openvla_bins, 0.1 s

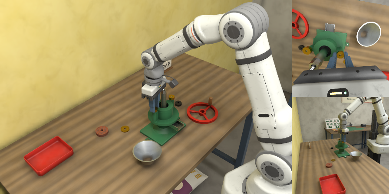R 34 40 1154, 4 80 59, -51 53 -68, 24. Base. Camera 1709, -3 -80 -60

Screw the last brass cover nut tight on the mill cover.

128 128 128 128 128 128 90 128 128 128
